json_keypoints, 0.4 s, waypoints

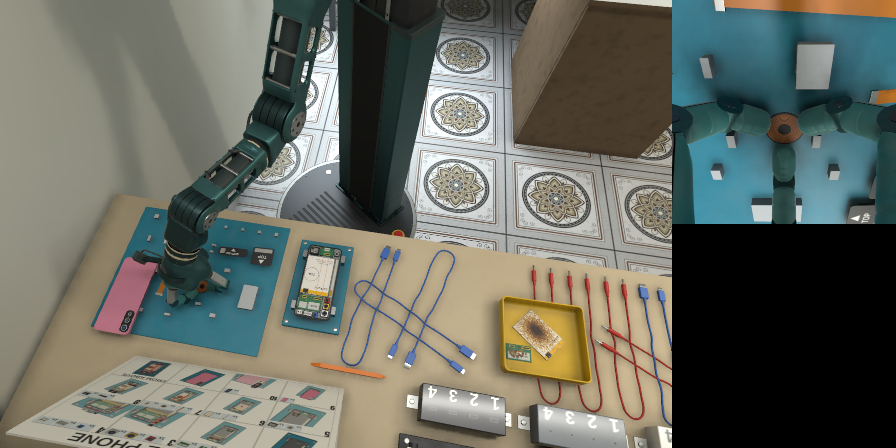R 558 141 -3, 0 1 -100, -99 -14 0, 25, tips 0 -20 136, 18 10 136, -19 11 136. Base. Camera 546 582 860, -31 -37 -88, -75 67 -1
{"arm": {"points": [557.4, 140.5, 117.4, 580.1, 144.3, -2.5, 535.4, 138.1, -2.7], "thumb": [0.0, -20.3, 136.0], "index": [18.0, 10.4, 135.9], "middle": [-18.7, 10.8, 136.1]}, "base": [0.0, 0.0, 0.000]}

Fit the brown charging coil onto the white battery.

{"arm": {"points": [557.1, 140.4, 114.9, 571.5, 143.1, -5.1, 542.7, 139.1, -5.1], "thumb": [0.0, -18.7, 135.1], "index": [13.6, 8.2, 133.9], "middle": [-14.2, 8.5, 134.1]}}
